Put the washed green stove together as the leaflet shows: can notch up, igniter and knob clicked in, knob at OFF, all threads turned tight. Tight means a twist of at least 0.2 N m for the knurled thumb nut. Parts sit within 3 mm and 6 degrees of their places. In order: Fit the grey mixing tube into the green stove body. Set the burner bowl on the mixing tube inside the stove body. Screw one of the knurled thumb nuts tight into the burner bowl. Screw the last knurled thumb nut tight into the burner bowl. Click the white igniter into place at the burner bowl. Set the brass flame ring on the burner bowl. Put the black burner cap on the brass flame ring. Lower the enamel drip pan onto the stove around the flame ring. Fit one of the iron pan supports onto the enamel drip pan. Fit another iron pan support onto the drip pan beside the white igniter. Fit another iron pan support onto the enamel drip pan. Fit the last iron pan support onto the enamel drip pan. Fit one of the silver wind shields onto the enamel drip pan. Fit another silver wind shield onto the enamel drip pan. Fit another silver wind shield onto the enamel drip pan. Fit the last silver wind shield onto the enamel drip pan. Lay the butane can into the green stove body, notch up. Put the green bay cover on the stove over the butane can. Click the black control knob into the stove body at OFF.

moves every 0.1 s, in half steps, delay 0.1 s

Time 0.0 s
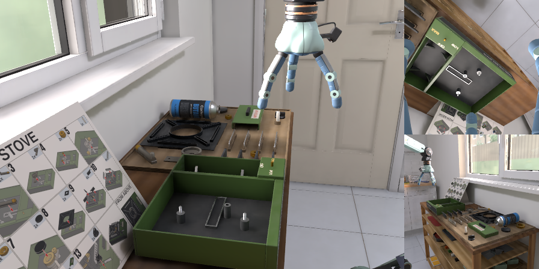C521 R548558443500600499494499400142t500418647i571541647m429541647e632474457

hold
B504497495
B515490482
B529481467
B538475456
B541472452
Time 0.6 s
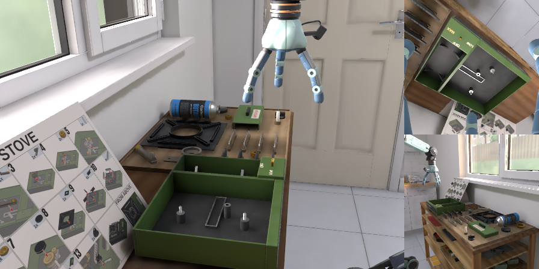C521 R540558455499600500487500401142t500418647i571541647m429541647e626474462

B536475457
B526482469
B512491485
hold
hold
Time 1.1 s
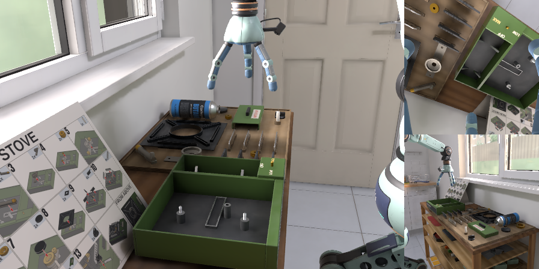C521 R526559480500600499476499403142t500418647i571541647m429541647e611474478

hold
hold
hold
hold
R491500504t500503500i497498500m503498500
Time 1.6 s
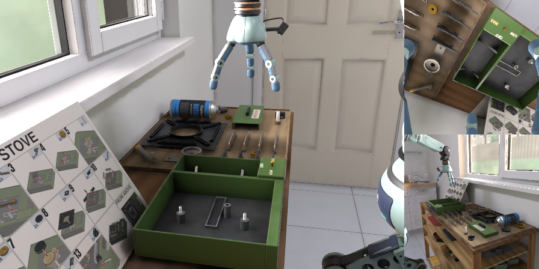C521 R527558479499600500476499403142t500418647i571541647m429541647e612474477

R476500510500504500500t500512500i490494500m510494500
R448500521501508502500i490494500m510494500
R423500533501512502500t500510499i491495499m509495499
R405500542500518504500t500507500i491495500m509495500
R397500544500524504500t500505500i490495500m510495500
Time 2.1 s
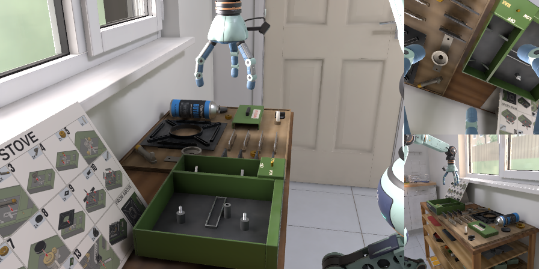C521 R511558486498600500467499406117t500433647i557533647m443533647e598479479

R395500545501526506500t500505500i490494500m510494500
R395504545501528506500t500506500i490494500m510494500
R396512546501530506500t500508500i490494500m510494500
R399524543502530508500t500508500i490494500m510494500
R406544539502530508500t500509500i490494500m510494500
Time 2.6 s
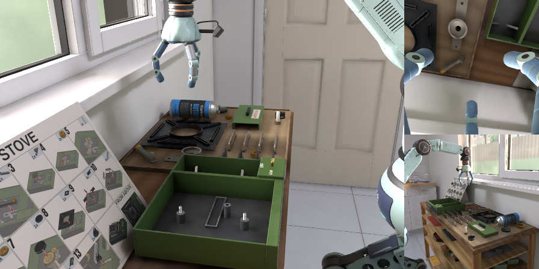C521 R485560497495600501446498416090t500442647i544525647m456525647e577492483

R417566536500532509500t500509500i490494500m510494500
R444588527500532509500t500509500i489494500m511494500
R465604519499530507500t500511500i489494500m511494500
R468606516499526507500t500512500i495497500m505497500
R461604515499524507500t500512500i495497500m505497500
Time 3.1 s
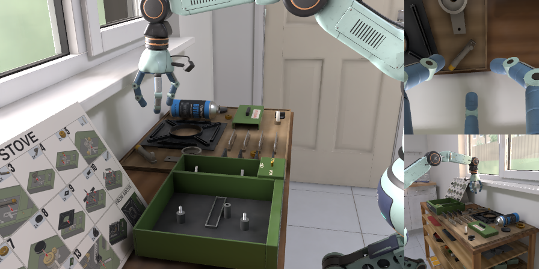C521 R468582505490599503424494435056t500457647i528517647m472516647e561510487

R465600510499520507500t500512500
R478596506498516505500t500509497i485492495m515492495
R490576503499510503500t500504500i499499500m501499500
R496558500t500501500
R499532498501502502500
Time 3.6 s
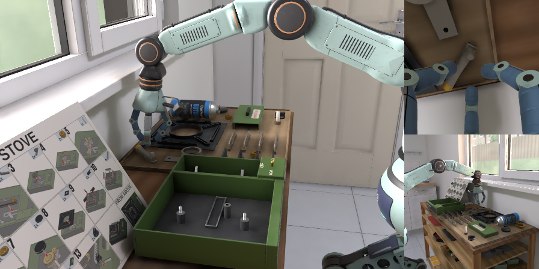C521 R462607507487599503416490447035t500471646i520512645m480512645e554523489

hold
Ri501501500m499501500
hold
R500502500t500504501i495497500m505497500
R497508504500498500500t500504500i495497500m505497500
R495518504t500505500
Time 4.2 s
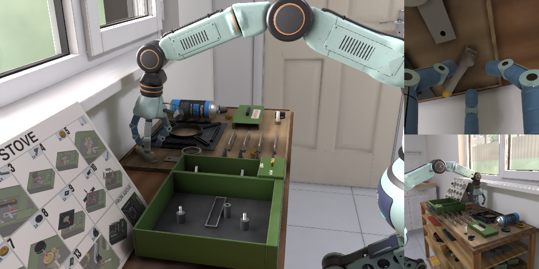C521 R462610507486599504415490448040t500471646i524514647m476514647e553524489

R494528505500498500500t500505500i495497500m505497500
R494532505500496500500t500505500i495497500m505497500
R495528504t500505500i495497500m505497500
R497520504t500505500i495497500m505497500
R498514501t500505500i495497500m505497500
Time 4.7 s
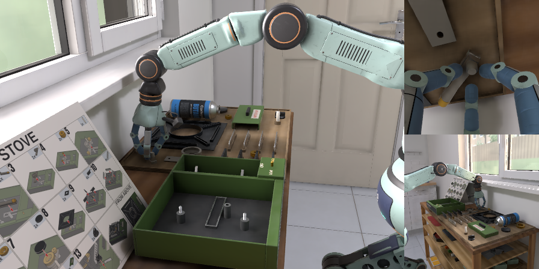C521 R461616508486599503417490446023t500479647i516509647m484509647e551529490

R500512500t500499500i497499500m505497500
R499510498i500499500m505497500
Ri501499499m505496499
R500504500t500511496i490493494m509493494
Rt500519492i481488488m517488488
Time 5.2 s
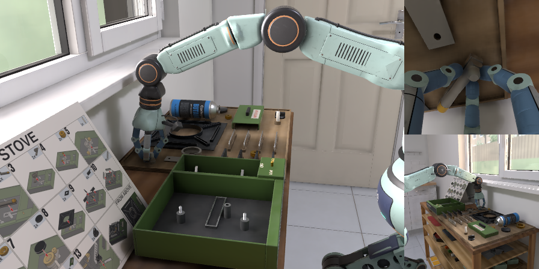C521 R460619508486599503417490446017t500478647i513509647m490507648e551530490

Rt500525487i475484482m523484481
Ri482485486m519484484
Rt500524487i481485484m518483484
Rt500523488
Rm517482484
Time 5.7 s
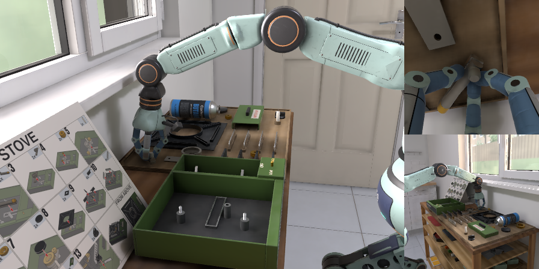C521 R460619508486599503417490446009t500481646i505508644m494507645e551530490

R500492500
R502482499
R506466499m521485482
R508450498
R504426498
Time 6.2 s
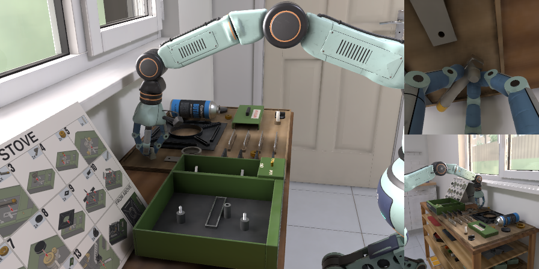C521 R461614508486599503417490446009t500481646i505508644m494507645e552528490

R505414491500502500500
R524432457500510500500
R543458419500518500500
R551478399499524498500
R553490399499530498500
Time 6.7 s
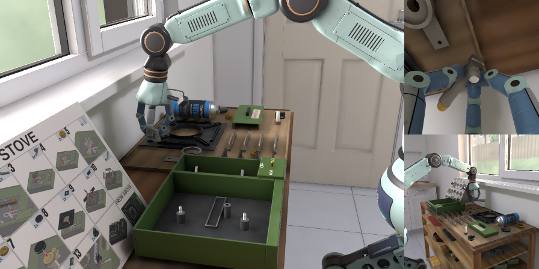C521 R468597496486599504412490454009t500481646i505508644m494507645e559513485

R555496398499534498500
R554496396499534498500
R554498396499536498500
R552500397500538500500
R554500396500538500500
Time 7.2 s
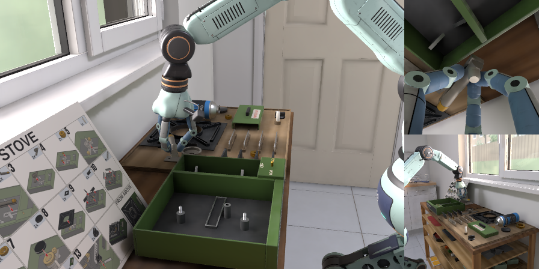C521 R483596467489599508402490485009t500481646i505508644m494507645e568500473

R553500399500536500500
R554502396500534500500
R554504396500530500500
R553510399500526500500
R546518408500520500500
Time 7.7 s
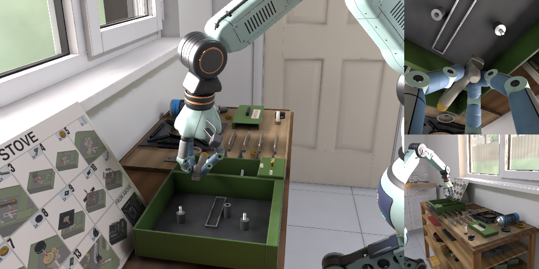C521 R498597439491599512402490516009t500481646i505508644m494507645e575494461

R530538443499512498500
R510554480
R499538498
R499512503
hold
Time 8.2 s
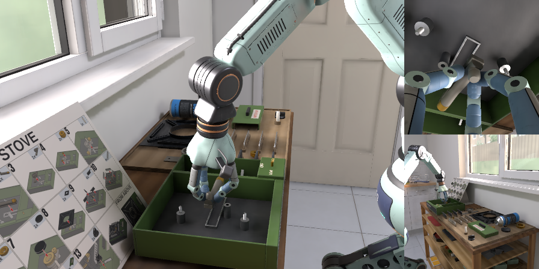C521 R503606428493599512403490523009t500481646i505508644m494507645e573497455

R500500500
hold
R504500498
R506506495502500499500
R505528496505496497500
R501548497509494496500
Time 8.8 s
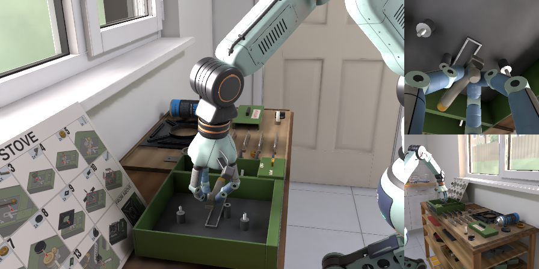C521 R504608428493599513403490523009t500481646i505508644m494507645e572499454

R499534498
R500512500502498499500
hold
hold
hold
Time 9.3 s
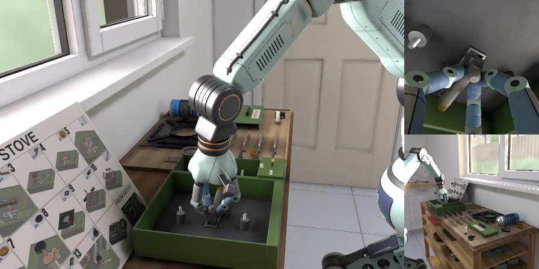C521 R504614428495599516402492519009t500481646i505508644m494507645e570501452

R500502500501500497500
R500506500
R500510500499500498500
R500510500
R500510500
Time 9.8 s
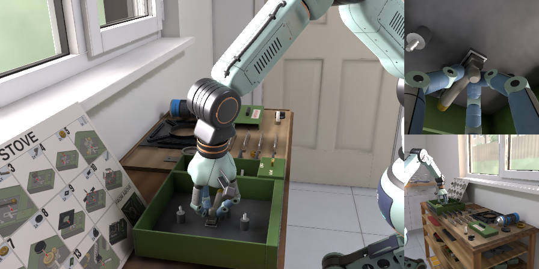C521 R504615428496599516402493520009t500481646i505508644m494507645e569502452

R500510500
R500510500
R500510500
R500506500m520484483
Ri482484485
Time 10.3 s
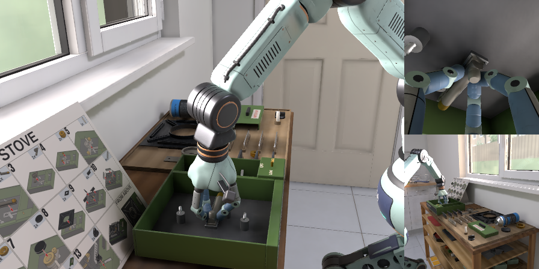C521 R504617428496599516402493519009t500482646i505508644m494508645e568503451

hold
hold
Rt500512495i490492493m511491492
R500504500t500499500i499500500m501500500
R500502500t500498500i502501500m498501500
Rt500496500i504502500m497502500
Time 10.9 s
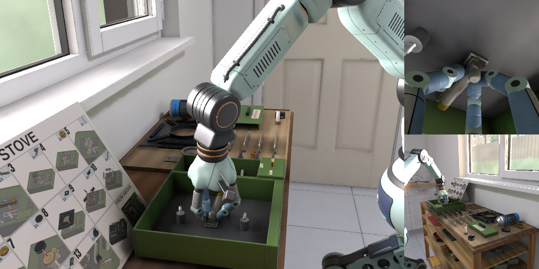C521 R504617428496599516402493520011t500481646i505509644m493509646e568503451

R500500500t500492500i510504501m489505500
R500496500t500491500i512503502m488504501
R500488500t500494500i512503502m489503501
R500482500t500501500i511502502m494501501
R500474500t500504500i505500501
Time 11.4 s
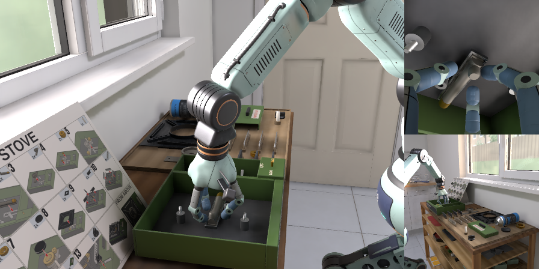C521 R504615428496599516402493519034t500472646i520513646m480513646e569502452

R500470500
R500480500m499500500
hold
hold
hold
R500492500t500488500i510506500m489506500
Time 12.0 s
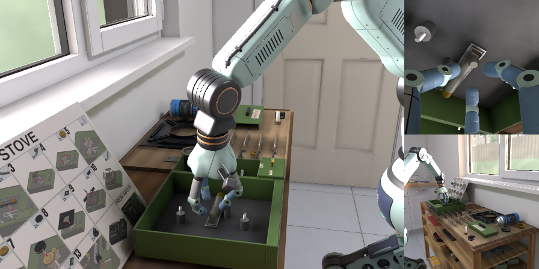C521 R504611428496599516402493519034t500475646i522513647m479513647e570500452

R499478503t500479500i518510500m481510500
R498458519t500481500m483509500
R495446540497500499500i510506500
R490454570
R486472594496502500500
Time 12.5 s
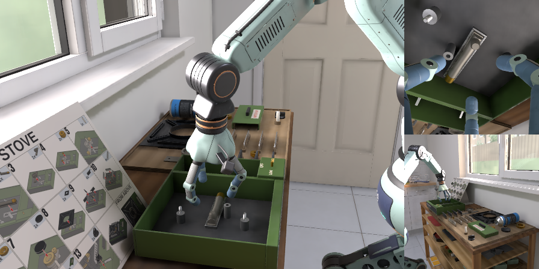C521 R503601434496599515402493519074t500454646i539522647m461522647e574495458

R485484605495502498500
R483490611495502498500
R482496609495502498500
R484498608493502499500
R484500608493502499500
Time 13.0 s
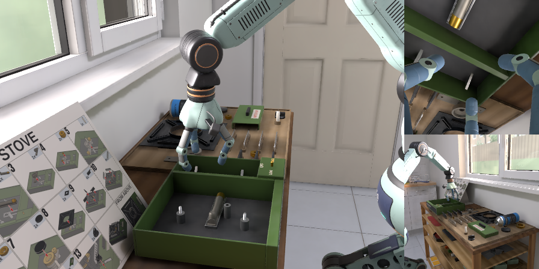C521 R498598463498600509402496522075t500454646i539523647m460523647e575493472

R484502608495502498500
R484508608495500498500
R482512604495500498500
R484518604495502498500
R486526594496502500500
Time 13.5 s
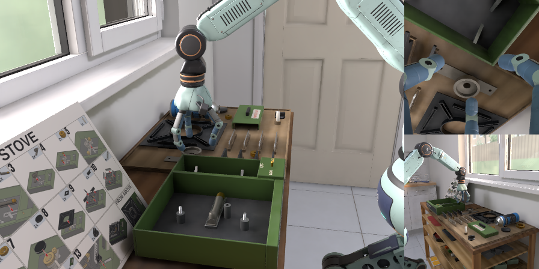C521 R494599490499600503403498523075t500454646i539523647m460523647e572496482

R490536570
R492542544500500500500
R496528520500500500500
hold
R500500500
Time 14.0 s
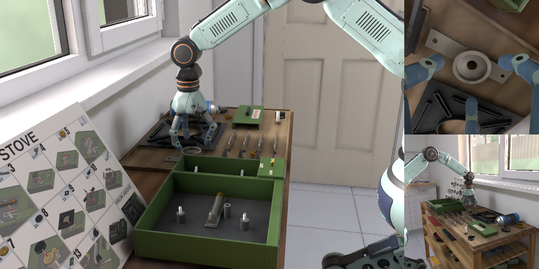C521 R492608506500600500403500523075t500454646i539523647m460523647e567503489

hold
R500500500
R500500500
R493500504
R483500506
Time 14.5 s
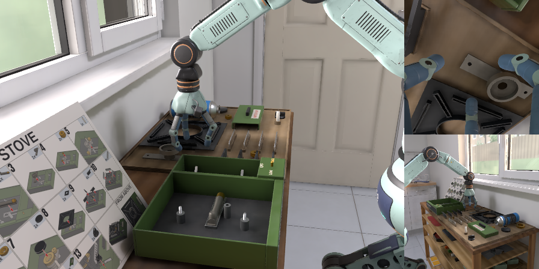C521 R492608507499600500403499523075t500454646i539523647m460523647e567503489

R462500514
R446500522500502500500
R444500523
R453500518
R474500510
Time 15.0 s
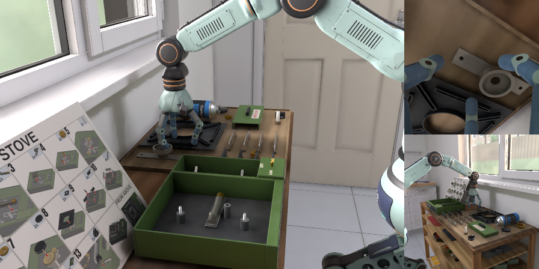C521 R481608511500600500403500524075t500454646i539523647m460523647e560513492

hold
hold
hold
R492500502
R481500507
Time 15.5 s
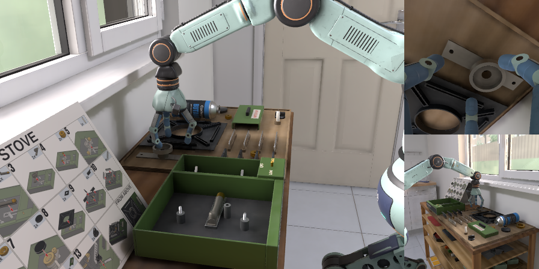C521 R478608512500600500403499524075t500454646i539523647m460523647e558516492

R468502511
R461502515500498500500
R474502510
R491500504
hold
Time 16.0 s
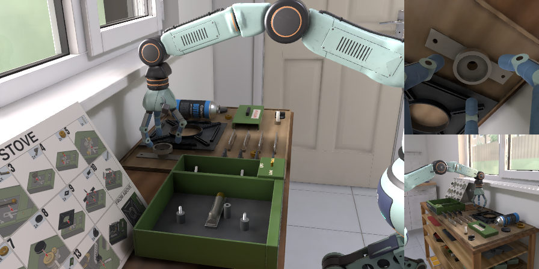C521 R470608515500600500403500523075t500454646i539523647m460523647e553526494

hold
R499508498
R499518498
R500526500
R500526500
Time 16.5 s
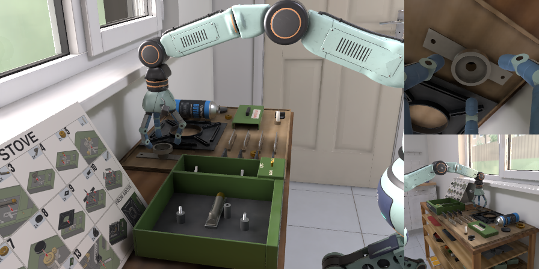C521 R471610515500600500403500523075t500454646i539523647m460523647e553526494

R500520500
R500514500
R500510500
R500506500
R500504500
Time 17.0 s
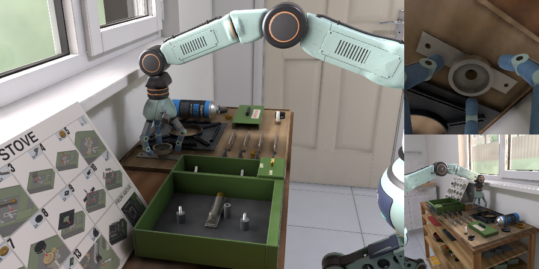C521 R471615515500600500403500523075t500454646i539523647m460523647e552528494

hold
hold
hold
Rt500505500i496497500m504497500
hold
Rt500505500i495497500m504498500
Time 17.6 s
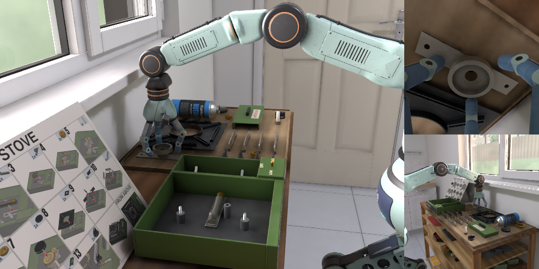C521 R471615515500600500403499523071t500456646i538522647m462522647e552528494

Rt500505500i495498500m505498500
Rt500505500i495498500m505498500
Rt500505500i495497500m504497500
Rt500505500i495497500m504497500
Rt500505500i495497500m505497500
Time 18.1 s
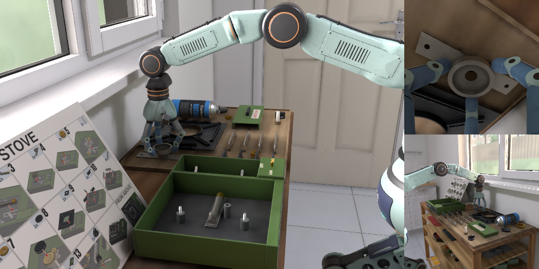C521 R471615515500600500403499523057t500464646i531518647m468519647e552528494

Rt500501500i498499500m502499500
Rt500508497i488493495m512493496
R500500500t500517494i478487490m522487491
Rt500523492i472484486m528484487
Rt500522492
Ri474485488
Rm527483487
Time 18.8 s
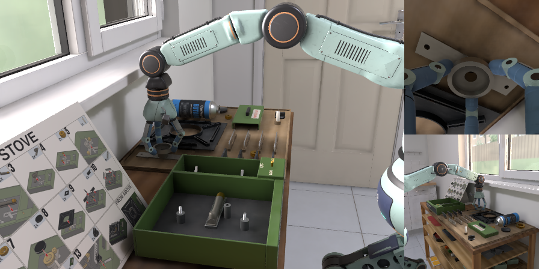C521 R471615515500600500403500523051t500466646i528516646m470518646e552528494

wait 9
R500490500
R502476499
R504448494
R506426481
R519430448
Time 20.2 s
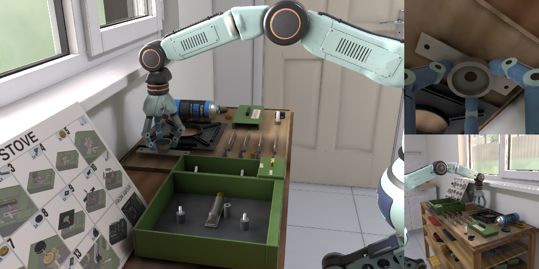C521 R471610514499600500403499523051t500466646i528516646m470518646e553525494

R532450415
R539466397
R541478393
R540488391
R540494391
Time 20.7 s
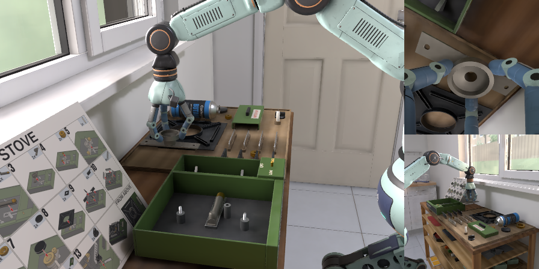C521 R479597492499600501403499523051t500466646i528516646m469518646e562507483

R542496390
R542498390
R542500390
R540502391
R539502389
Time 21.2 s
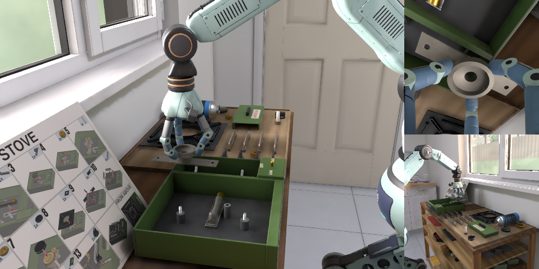C521 R490596462499600501403499523051t500466646i528516646m469518646e570498471

R540504391
R539508392500498500500
R537514397
R531524418
R522528445
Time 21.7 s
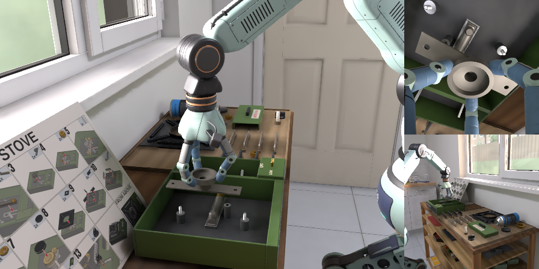C521 R501598432499600501403499523051t500466646i528516646m469518646e574495460

R511518472i475486488m527482486
R503506492
R500500500
hold
hold
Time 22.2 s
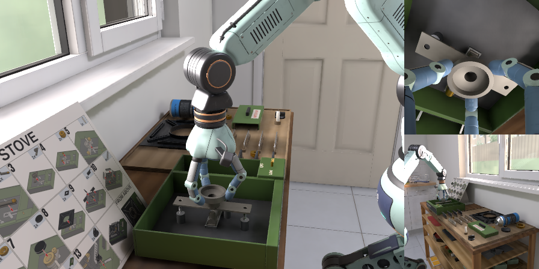C521 R504602424500600501403499523051t500466646i527516646m469517646e573496456

R499502498499498498500
R496506497498498496500
R496510497
R500510500
R502508499
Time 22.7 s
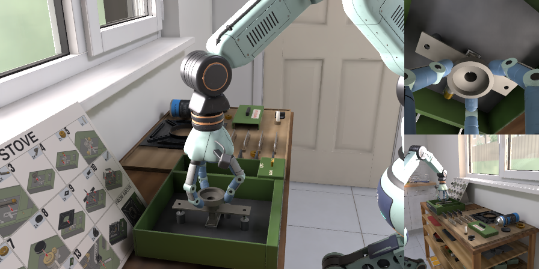C521 R504604424501600500402501522051t500466646i527516646m469517646e572498456

R500508500
R500508500
R500508500
R500508500
R500508500
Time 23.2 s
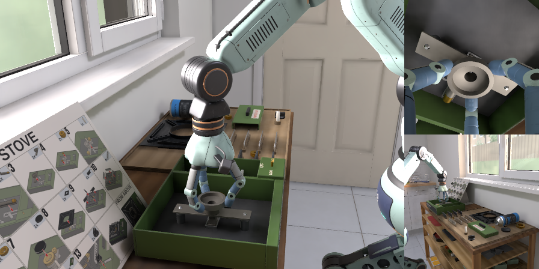C521 R504606424501600500402501522051t500466646i527516646m469517646e571499456

R500508500
R500508500
R500508500
R500508500
R500506500
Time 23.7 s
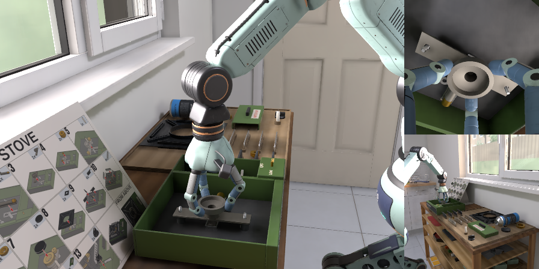C521 R504609424501600500402501522051t500466646i527516646m470517646e570500455

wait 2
Rt500511497i487492496m514491495
R500504500t500501500i499500500m501500500
R500502500t500498500i502501500m498501500
Rt500496500i503502500m497502500
R500500500t500494500i507504500m495503500
R500496500t500494500i507504500m495503500
R500490500t500497500m498502500
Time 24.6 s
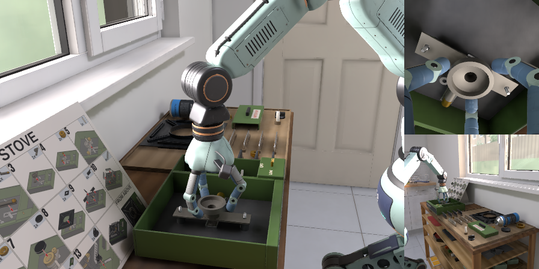C521 R504608424501600500402501522062t500460646i533519646m465520646e570500455

R500486500i502501500
R500480500
R500476500
R500484500
hold
